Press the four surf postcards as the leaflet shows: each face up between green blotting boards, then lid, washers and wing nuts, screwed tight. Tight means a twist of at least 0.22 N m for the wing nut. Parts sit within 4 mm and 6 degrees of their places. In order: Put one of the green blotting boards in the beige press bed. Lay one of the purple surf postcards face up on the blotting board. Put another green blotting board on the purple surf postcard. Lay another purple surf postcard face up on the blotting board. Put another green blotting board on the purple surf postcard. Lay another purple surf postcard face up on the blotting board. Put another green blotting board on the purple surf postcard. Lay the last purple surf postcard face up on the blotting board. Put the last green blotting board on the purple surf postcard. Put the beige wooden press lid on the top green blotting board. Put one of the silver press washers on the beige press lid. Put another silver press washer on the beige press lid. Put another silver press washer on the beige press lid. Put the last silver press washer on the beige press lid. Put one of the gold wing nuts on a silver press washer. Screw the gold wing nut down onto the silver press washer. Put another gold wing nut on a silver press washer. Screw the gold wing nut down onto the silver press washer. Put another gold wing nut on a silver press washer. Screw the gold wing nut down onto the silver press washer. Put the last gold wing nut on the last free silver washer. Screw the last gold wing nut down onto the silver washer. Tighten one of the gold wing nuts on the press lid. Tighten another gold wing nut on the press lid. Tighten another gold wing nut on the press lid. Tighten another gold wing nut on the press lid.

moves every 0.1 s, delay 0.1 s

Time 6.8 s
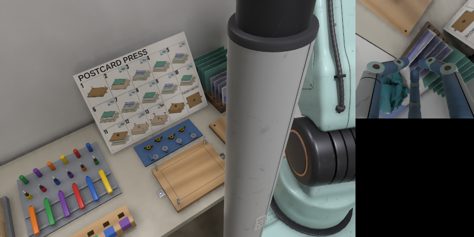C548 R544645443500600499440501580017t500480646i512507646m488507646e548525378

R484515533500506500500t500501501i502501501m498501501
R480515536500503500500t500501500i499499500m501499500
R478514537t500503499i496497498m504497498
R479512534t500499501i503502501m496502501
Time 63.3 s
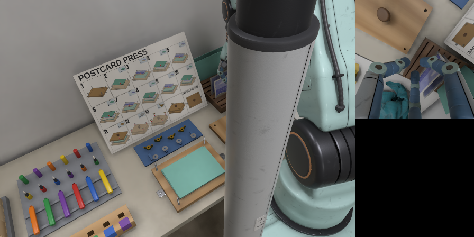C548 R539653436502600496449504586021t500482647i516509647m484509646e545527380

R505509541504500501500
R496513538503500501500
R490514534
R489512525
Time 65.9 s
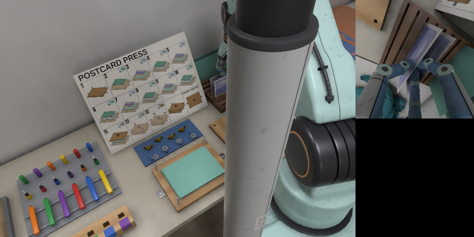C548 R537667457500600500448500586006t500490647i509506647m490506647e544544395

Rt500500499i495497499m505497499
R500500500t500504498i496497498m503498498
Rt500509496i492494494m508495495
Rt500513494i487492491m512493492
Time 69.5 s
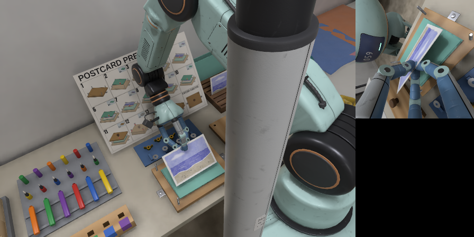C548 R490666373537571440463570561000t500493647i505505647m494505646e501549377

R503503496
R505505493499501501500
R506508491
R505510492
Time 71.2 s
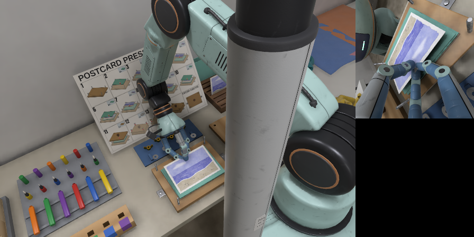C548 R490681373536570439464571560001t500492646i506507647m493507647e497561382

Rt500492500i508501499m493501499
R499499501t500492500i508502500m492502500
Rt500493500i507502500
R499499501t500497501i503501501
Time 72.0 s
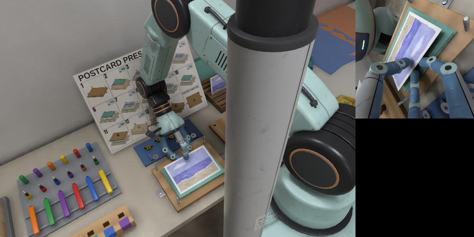C548 R489680375535572440463569562018t500483647i515508647m485508646e497560381

R491484514512500507500
R498472507513500507500
R510466500512500507500
R522466497511500507500
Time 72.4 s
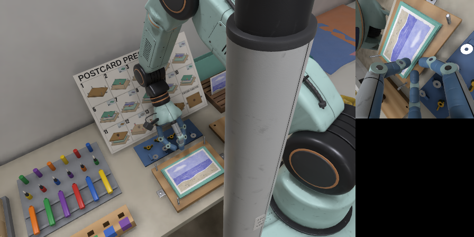C548 R488670380526586456456551574018t500483647i515508647m485508646e504543375

R529469502511499507500
R531472510511499506500
R532479521509500505500
R531486531507500504500
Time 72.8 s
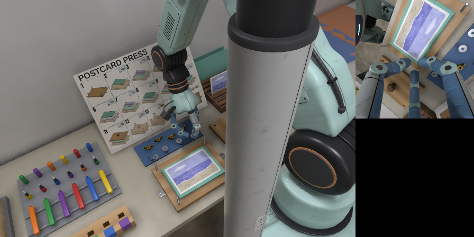C548 R501659384517594470452534581018t500483647i515508647m485508646e519526367

R532490538507500503500
R532492540507500503500
R532493541506500503500
R531492541506500503500
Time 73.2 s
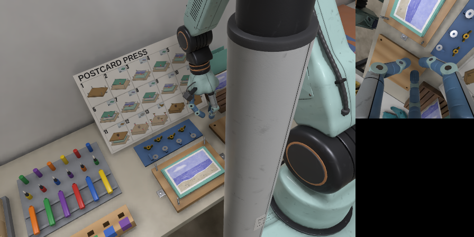C548 R515655402511597480450523584018t500483647i515508647m485508646e530523370

R531492541506499503500
R531493541507499503500
R532493541507500503500
R531493541506500503500
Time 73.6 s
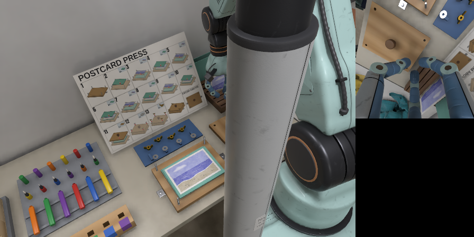C548 R527652417507599488449514585018t500483647i515508647m485508646e537522372

R529494541506500503500
R526495541506500503500
R519496542506500502500
R511499543505500502500
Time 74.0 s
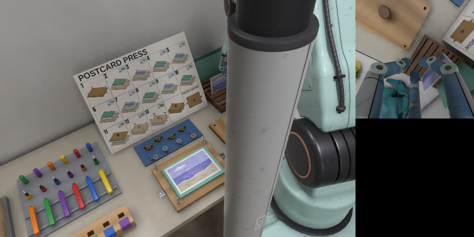C548 R539649438502600497449504586018t500483647i515508647m485508646e546525378

R500502542
R491504543502500501500
R482507543502500500500
R476509544
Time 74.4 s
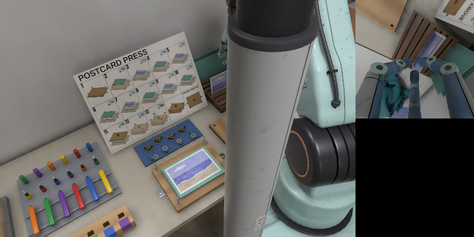C548 R538650454500600499449501586018t500483647i515508647m485508646e546532385

R473509544
R473509543
R475509540
R478508536
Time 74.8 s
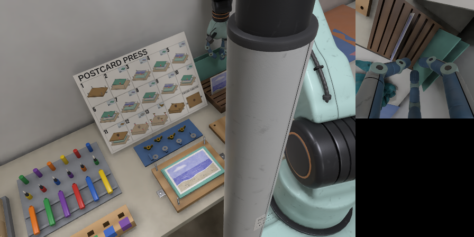C548 R525654475501600499449501586018t500483647i515508647m485508646e539553399

R485506525
R490504515
R495502507
hold
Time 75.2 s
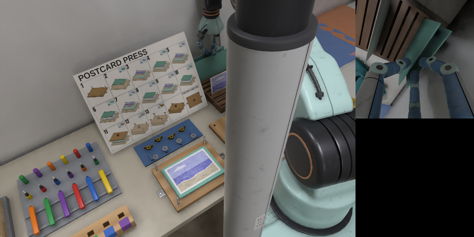C548 R521656483501600500449501586018t500483647i515508647m485508646e537563403

hold
hold
R500505500
R500510500
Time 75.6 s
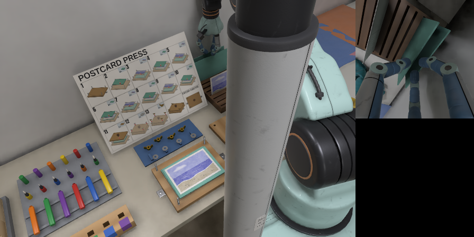C548 R521656483500600500449500586018t500483647i515508647m485508646e537563403

R501513500
R501513499
R501512499
R501509499
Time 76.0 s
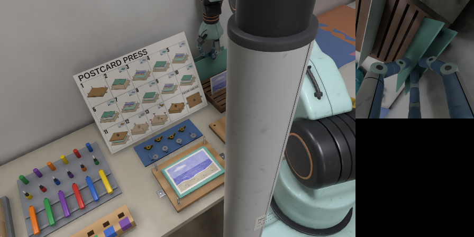C548 R521662483500600500449500586018t500483647i515508647m485508646e537565404

R500505499
R500503500m500501501
R500501501500499500500
Ri500502500m501501501
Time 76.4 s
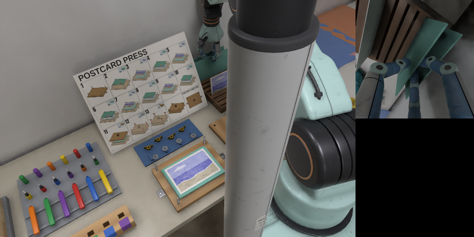C548 R521664482500600500448500586017t500483647i515507647m485507646e537566404

Ri499502500
R499501500t500505500i495499500m505499500
Rm505498500
Rt500505500i495498500m506498500
R500500501t500505500i495498500m505498500
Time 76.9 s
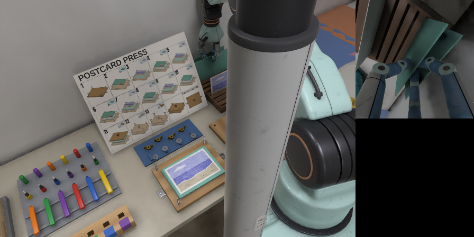C548 R521664482500600500448500585011t500487647i512506647m488506647e537566404

Rt500503500i495497500m505497500
Rt500500499i495497499m506496499
Rt500503499i497498498m503498498
Rt500507497i493496495m507495495
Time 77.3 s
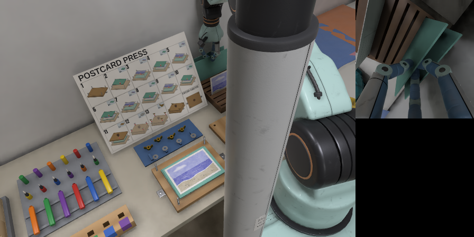C548 R521664483500600500448500585003t500488647i508505648m493504648e537566405

Rt500512495i489493492m511493492
Rt500513493i486491491m514491490
R500499500
R500494500
R499487501
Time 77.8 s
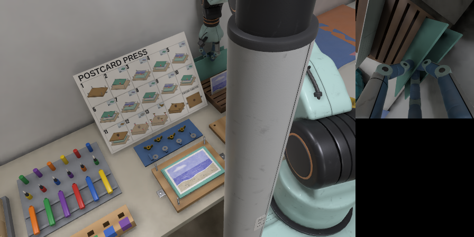C548 R521664483500600500448500585000t500490647i506505646m494504646e537566405

R499479501
R500473500
R500463500
R501456499
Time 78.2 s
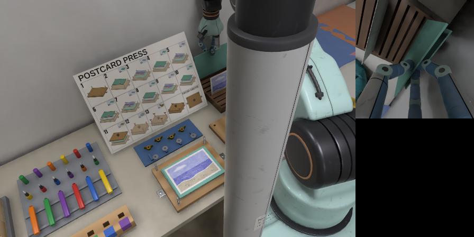C548 R521655483500600500448500585000t500490647i506504646m494504646e537562403

R502456497
R504463494
R509477485498500499500
R515488475497500499500
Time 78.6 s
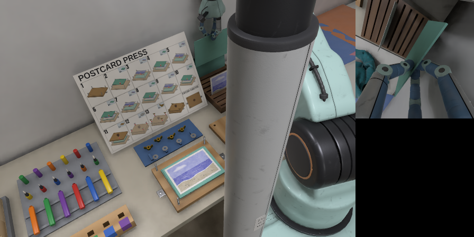C548 R522637482500600501448500585000t500490647i506504646m494504646e538553399

R521496465496501498500
R526498458496501497500
R527499455495500497500
R527500455495500498500
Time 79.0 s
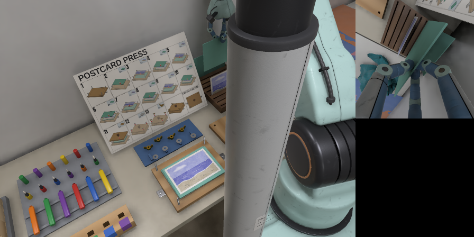C548 R530634467503600496449505586000t500490647i506504646m494504646e542539390

R525501455495500497500
R521501456495500497500
R514503456494500496500
R506504457493500496500
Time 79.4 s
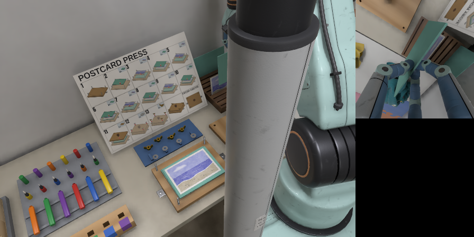C548 R541635448506599490449512585000t500490647i506504646m494504646e546527380

R497506459492500496500
R489507459492500495500
R481508460491500495500
R474510460491500495500
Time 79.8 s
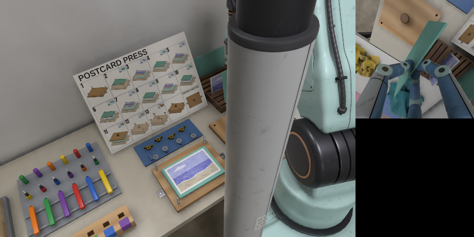C548 R540637427513597479450525583000t500490647i506504646m494504646e543522373

R469511461491500495500
R467511462491501495500
R466512461490501494500
R466512461490500494500
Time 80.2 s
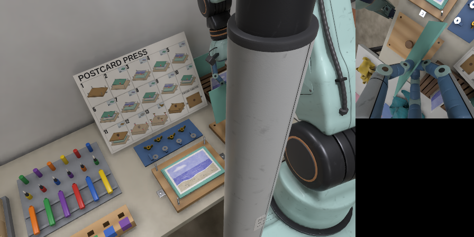C548 R528641411520593468453538580000t500490647i506504646m494504646e536523372

R466512461490500495500
R467512461490500496500
R467512462491500495500
R466513462491501495500
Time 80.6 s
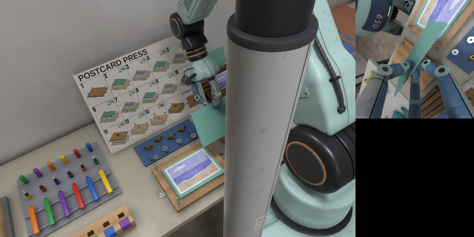C548 R514647394528585455456553573000t500490647i506504646m494504646e525527373

R466517465491501496500
R468521468491500496500
R470524475492500496500
R474526481494501497500
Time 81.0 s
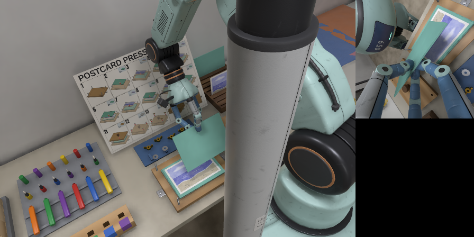C548 R499653378534576445461565565000t500490647i506504646m494504646e511536374

R482521488496501499500
R489514493
R495506497499500500500
R499502499
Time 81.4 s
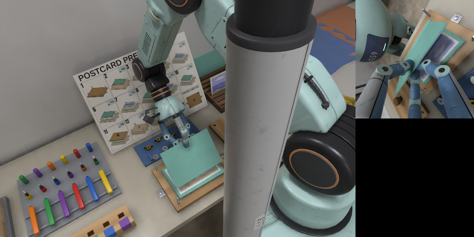C548 R491662372536571440463570561000t500490647i506504646m494504646e503545375

hold
hold
R503502496
R505504492
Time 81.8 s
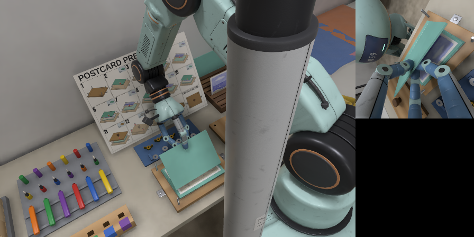C548 R490663372536571440463570561000t500490647i506504646m494504646e502546375

R506507490499500501500
R505509492
R502512498
R497516506
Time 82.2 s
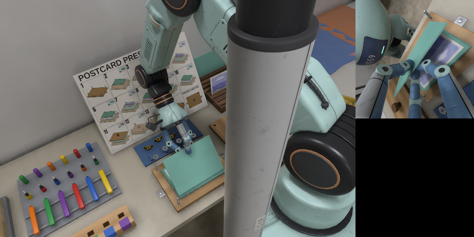C548 R493665368536571439463571560000t500490647i506504646m494504646e502546375

R494519510
R493521510
R494520509
R496518507
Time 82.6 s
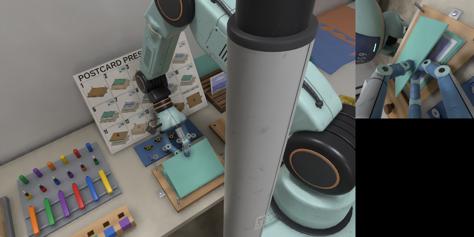C548 R491673372536570439463571560000t500491646i506505646m494505646e499554379

R498515504
R498511503
R499506502t500507497i492493494m508493494
Rt500505498i494494496m506493496
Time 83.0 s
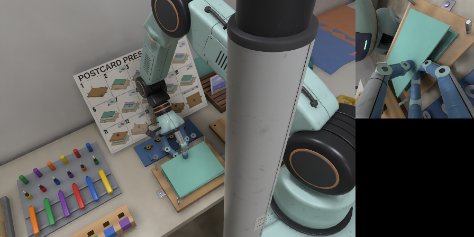C548 R489680374536570439463571560002t500491646i506506647m494506647e497560381

R500501500
hold
Ri494493496m507493495
R499500500t500502499i498495497m503495497
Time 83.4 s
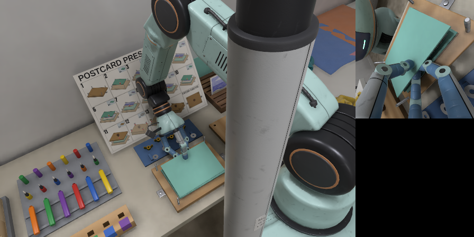C548 R489680374536570439463571560003t500490646i506507647m494507647e497561381

R499500501501500500500t500496500i505499498m496499498
Rt500492500i509502499m491502499
R499499501t500492501i509502500m490502500
R499499501501500500500t500494501i508503501m491503501
R500499501t500498501i503501501m496501501
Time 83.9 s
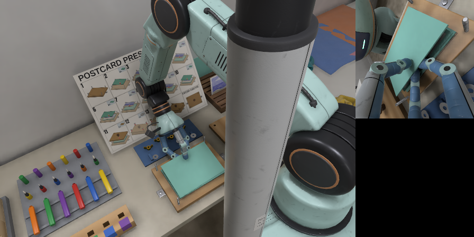C548 R489680374536571439463571560016t500483646i513508646m487508646e497561381

R500499501m499500500
Rt500501500m501500500
hold
R499500502
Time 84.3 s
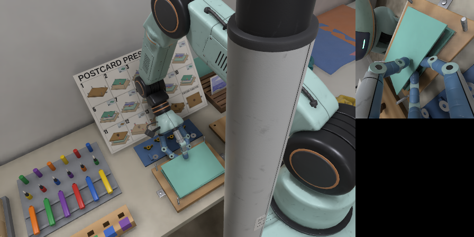C548 R489680375536571440463570561022t500481647i516509647m483509647e497560381

R494499511503501502500
R489496518507501504500
R491484514511500506500
R498473505514499508500
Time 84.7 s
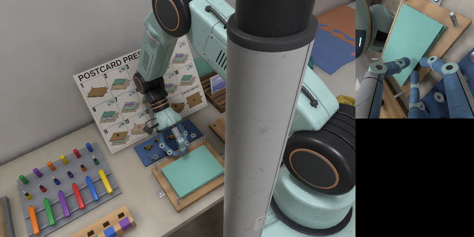C548 R486679379534575443462566565021t500482647i516509647m484510647e498559381

R511466499515500509500
R523465497513500508500
R529468503512500507500
R531473511510500506500
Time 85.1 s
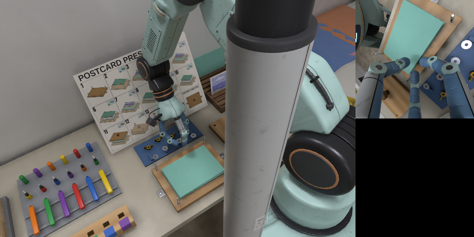C548 R492665381523590462454544577021t500482647i516509647m484509647e511533370

R532481521509500505500
R532488530508500504500
R532493536506499504500
R531495539506499503500
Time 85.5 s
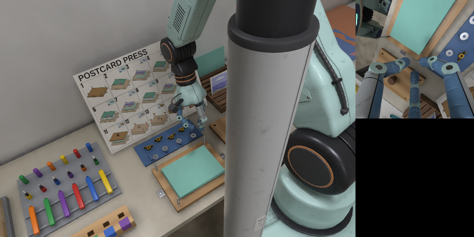C548 R504658389515595473451531582021t500482647i516509647m484509647e522525368

R532495541506500503500
R532495540506500503500
R532496540507500503500
R532496541507500503500
